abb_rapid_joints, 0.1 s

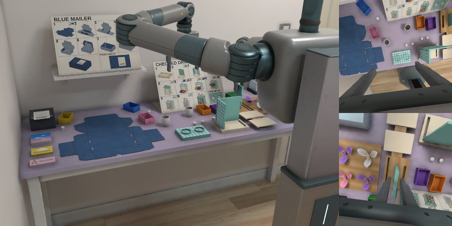R joints 83 24 -92 70 -94 84 -136, 731 -166 131, 0 0 -100, -4 100 0, 30. L joints 104 49 -89 113 -77 97 -116, 545 257 337, 0 0 -100, 0 -100 0, 128. Torso joints 764. Base. Camera -877 820 762, 87 -30 -39, -33 -95 1
T_ROB_R: MoveAbsJ [83.3,24.3,-91.6,70.3,-94.4,83.7,-135.7], vmax, fine, tool0;
T_ROB_R: g_MoveTo 29.9;
T_ROB_L: MoveAbsJ [103.8,49.3,-89.3,112.7,-77.4,96.6,-115.8], vmax, fine, tool0;
T_ROB_L: g_MoveTo 128.0;
Set_torso [764.3];
Set_base [0.0,0.0,0.0];

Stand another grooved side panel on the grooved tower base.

T_ROB_R: MoveAbsJ [82.9,24.4,-91.7,70.2,-94.7,83.3,-135.8], vmax, fine, tool0;
